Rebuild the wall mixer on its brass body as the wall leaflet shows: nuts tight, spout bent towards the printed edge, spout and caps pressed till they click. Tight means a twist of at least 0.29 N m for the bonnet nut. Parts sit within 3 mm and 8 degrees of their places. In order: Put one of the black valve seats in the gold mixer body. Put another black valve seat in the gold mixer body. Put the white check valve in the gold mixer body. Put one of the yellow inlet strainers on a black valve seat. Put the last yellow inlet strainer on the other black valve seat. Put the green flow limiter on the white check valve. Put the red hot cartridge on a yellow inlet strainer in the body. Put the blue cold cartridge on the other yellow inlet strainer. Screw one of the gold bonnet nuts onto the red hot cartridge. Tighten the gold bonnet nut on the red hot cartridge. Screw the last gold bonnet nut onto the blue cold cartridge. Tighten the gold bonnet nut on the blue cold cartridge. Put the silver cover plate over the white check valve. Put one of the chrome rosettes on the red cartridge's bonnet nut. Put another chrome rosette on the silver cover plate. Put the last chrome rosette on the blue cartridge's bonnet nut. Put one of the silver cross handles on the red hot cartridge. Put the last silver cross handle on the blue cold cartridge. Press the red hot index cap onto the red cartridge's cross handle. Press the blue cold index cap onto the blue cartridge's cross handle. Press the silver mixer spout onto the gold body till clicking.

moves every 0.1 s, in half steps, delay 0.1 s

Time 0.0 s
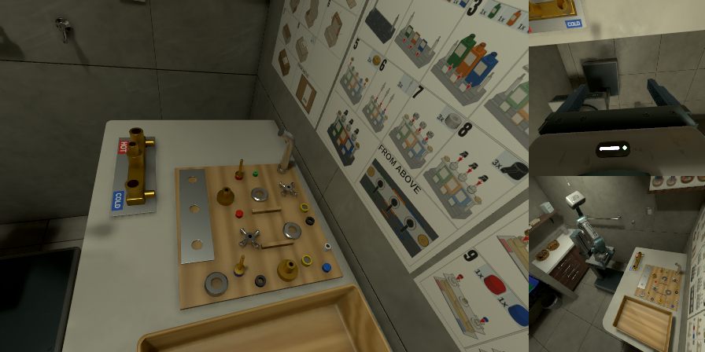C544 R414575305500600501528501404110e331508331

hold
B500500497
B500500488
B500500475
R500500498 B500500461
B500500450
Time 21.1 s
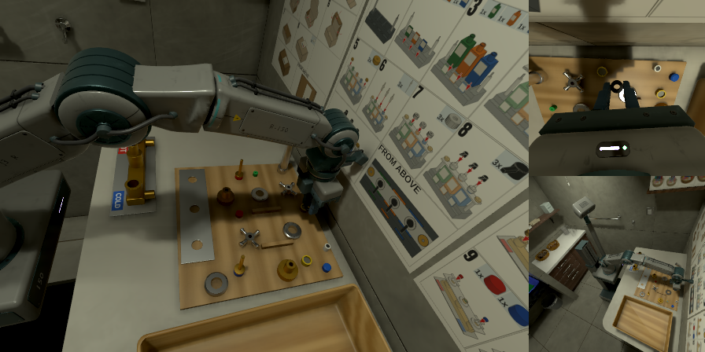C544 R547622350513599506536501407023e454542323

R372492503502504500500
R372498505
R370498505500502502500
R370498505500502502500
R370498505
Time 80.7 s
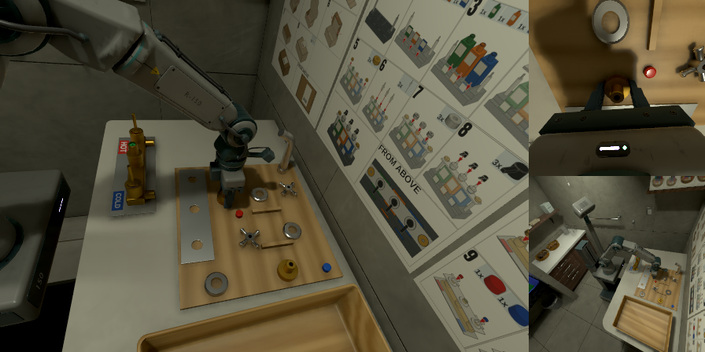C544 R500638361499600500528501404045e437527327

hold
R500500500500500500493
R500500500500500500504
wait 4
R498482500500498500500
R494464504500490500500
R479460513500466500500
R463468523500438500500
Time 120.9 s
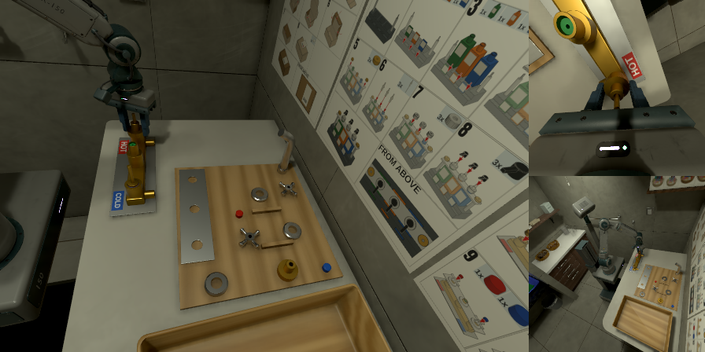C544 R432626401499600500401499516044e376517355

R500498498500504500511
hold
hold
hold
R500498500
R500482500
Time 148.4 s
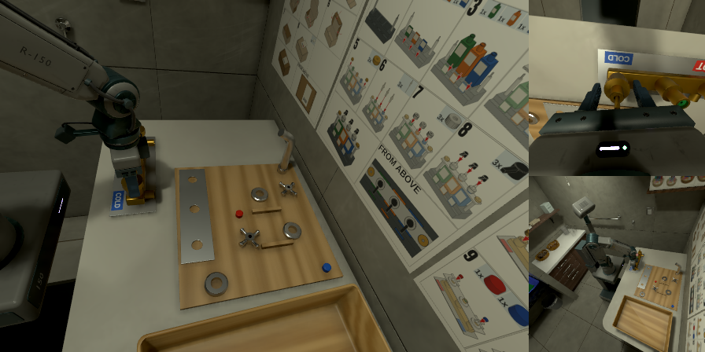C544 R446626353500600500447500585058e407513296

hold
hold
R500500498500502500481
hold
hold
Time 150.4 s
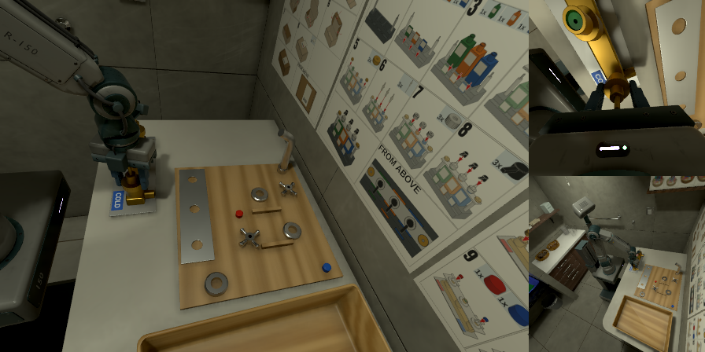C544 R446626353500600500597500474045e393508316

R498502500500620500500
R498502500500620500500
R498502500500620500500
R498502500500620500500e500500504
R498502500500620500500
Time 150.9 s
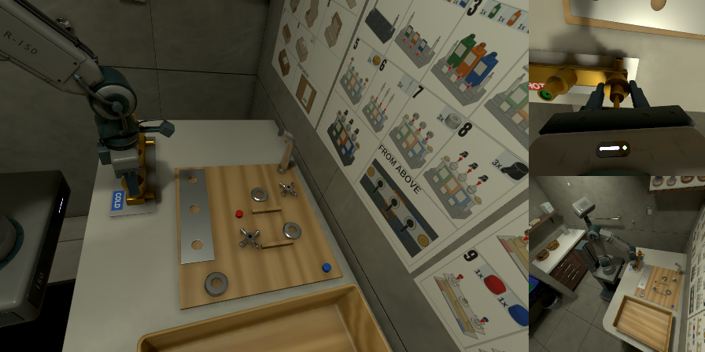C544 R446626353501600500522500402045e392508316

R498502500500620500500
R498502500500620500500
R498502500500620500500
R498502500500618500500
R498502500500618500500
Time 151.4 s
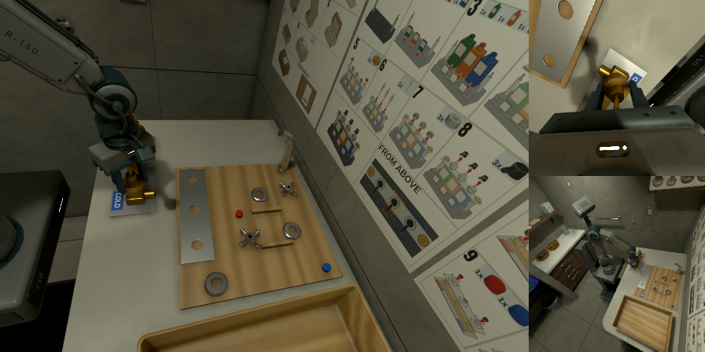C544 R446626353501600500424500435045e393508316

R498502500500620500500
R498502500502620500500
R498502500502620500500
R498502500500620500500
R498502500500598500500
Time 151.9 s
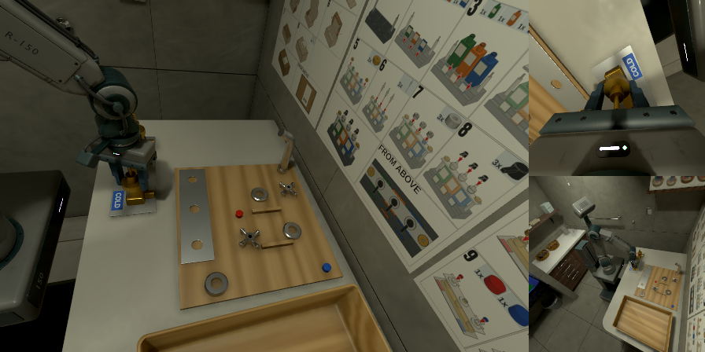C544 R446626353500600500407500536045e393508316

R498502500500558500500
R498502500500530500500
R498502500500520500500
R498502500500518500500
R498502500500516500500
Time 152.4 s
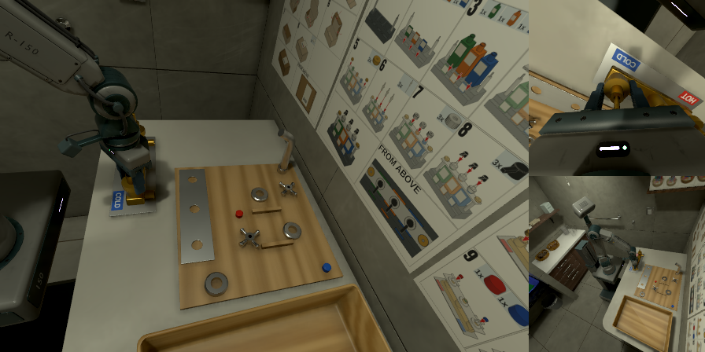C544 R446626353500600500426500567045e393508316

R498502500500516500500
R498502500500518500500
R498504500500516500500e498500508
R498504500500510500500
R498502500500504500500
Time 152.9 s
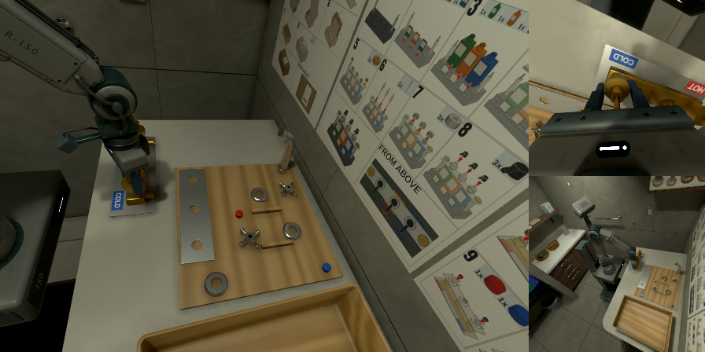C544 R446626353500600500434500575045e392508317

hold
hold
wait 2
R498500500500500500513
R498498500500496500500
R498498500500476500500
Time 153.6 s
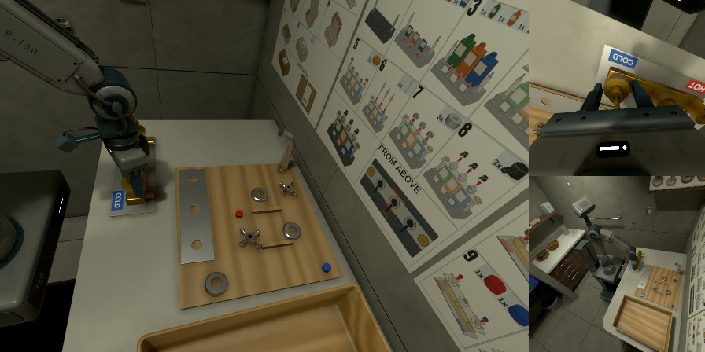C544 R446626353500600500434500575058e392508317

R500498500500450500500
R500500500500418500500
R500500500500392500500
R500500500500382500500
R502500500500380500500
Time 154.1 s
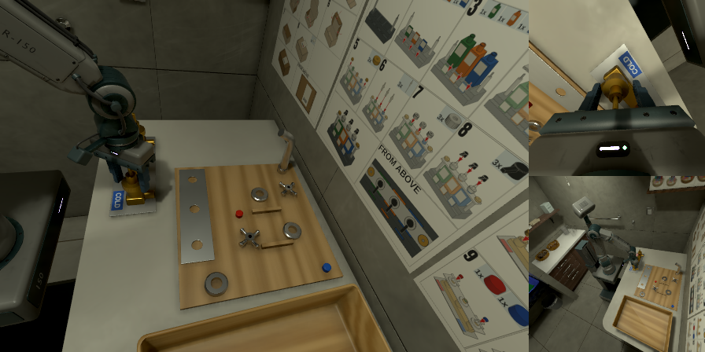C544 R446626353500600500400500509058e392508317

R502500500500380500500
R500500500500378500500
R500500500500378500500
R500500500500380500500e498500502
R500500500500380500500
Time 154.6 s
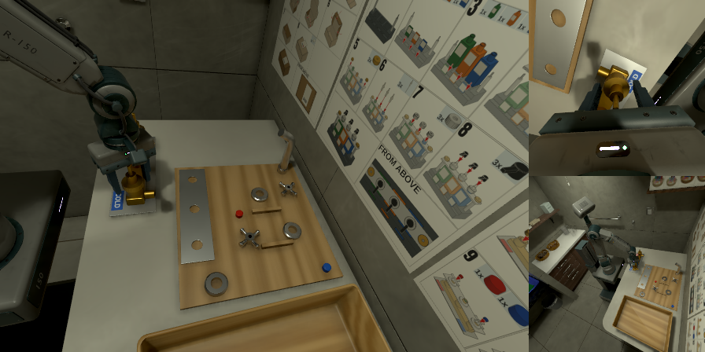C544 R446626353500600500447500415058e392508316

R498500500500380500500
R500500498500380500500
R500500498500380500500
R500498500500380500500e500500500
R500498500500380500500
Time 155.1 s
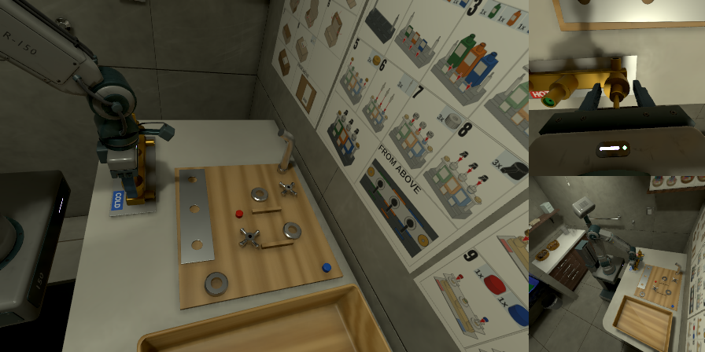C544 R446626353500600500551500414058e392508316

R500500502500378500500e502500498
R500500500500380500500
R500500500500380500500
R500500498500380498500e506500488
R500500498500380500500e511500482
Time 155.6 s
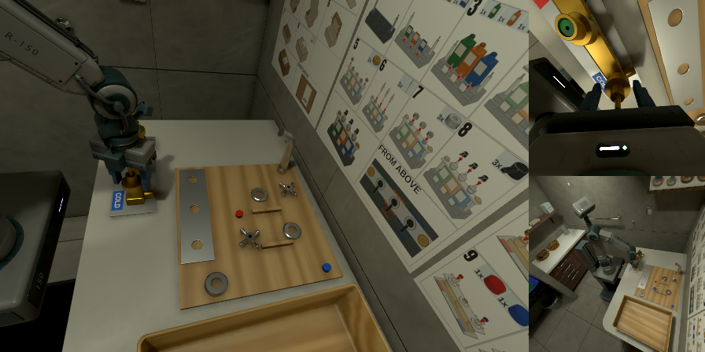C544 R446626353500600501600500506058e394508313

R500500500500380500500
R500500502500380500500
R500500498500380500500e547514434
R500500500500380500500
R500502500500380500500
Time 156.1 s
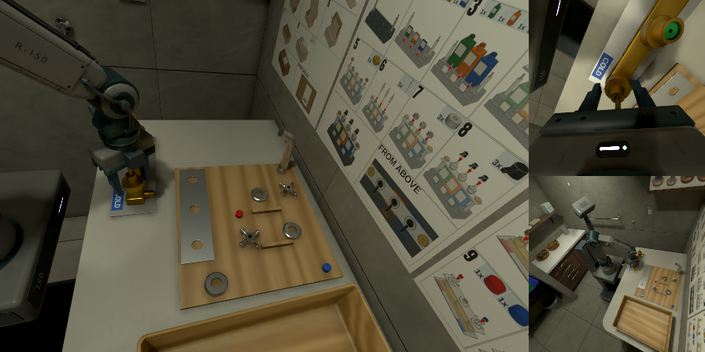C544 R446626353500600500540500592058e405511299

R502502500500380500500e563536426
R500502500500384500500
R500500500500406500500
R500502500500432500500
R500500500500462500500
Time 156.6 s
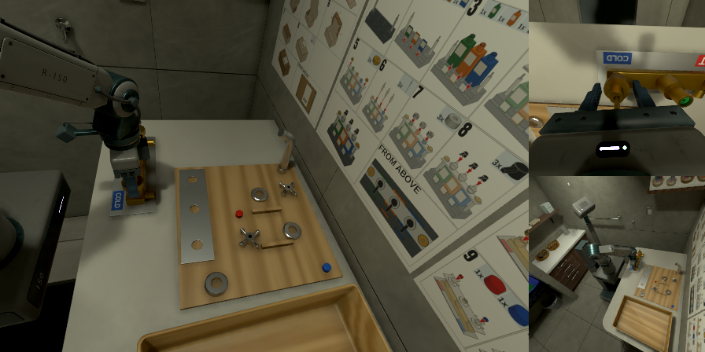C544 R446626353500600500452500588058e419521283

hold
hold
hold
R500500500500500500481
hold
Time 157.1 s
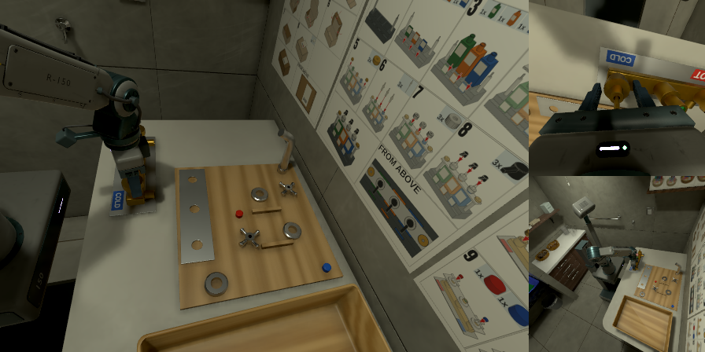C544 R446626353500600500446500584044e421522282

hold
hold
R498502500500514500494
R498504500500536500500
R498504500500566500500
R498504500500596500500
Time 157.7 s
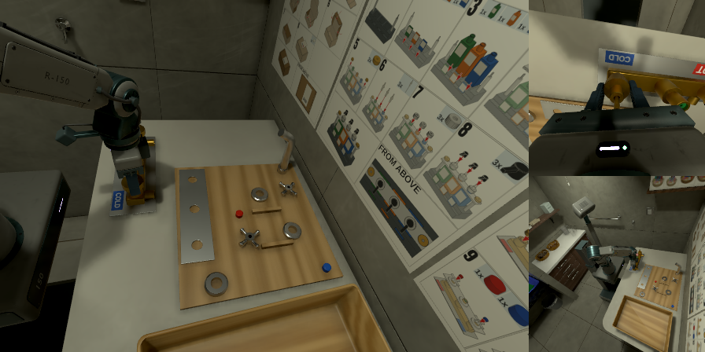C544 R446626353500600500461500592044e417518286

R498504500500614500500e435456574
R498504500500620500500
R498504500500622500500
R498502500498622500500e439476580
R498502500498620500500
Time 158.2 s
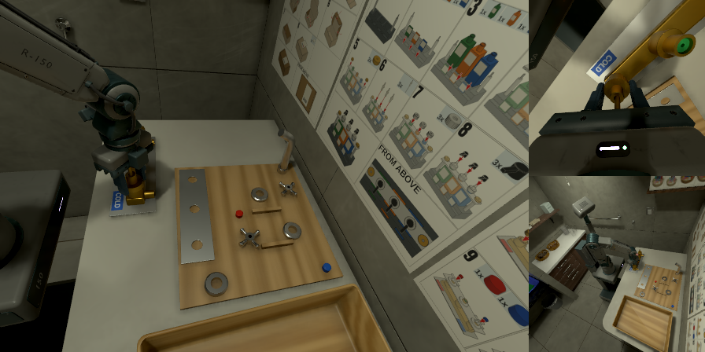C544 R446626353500600501559499581044e401510305

R498502500498620500500
R498502500500622500500
R498502500500622500500
R498502500500620502500
R498502500500620502500
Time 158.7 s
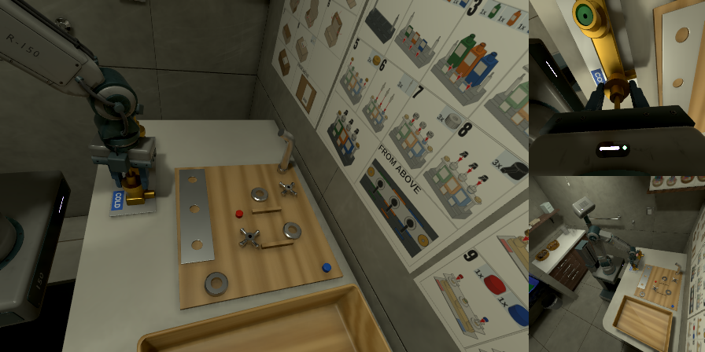C544 R446626353501600500599500485044e394508314

R498502500500620502500
R498502500500622502500
R498502500500622502500
R498502500500620500500
R498502500500620500500
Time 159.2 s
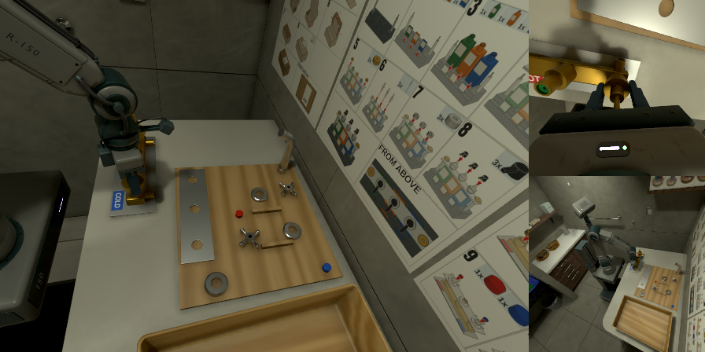C544 R446626353500600500533500406044e394508315

R498502500500620500500
R498502500500620500500e496500508
R498502500502620500500
R498502500502620500500
R498502500500620500500
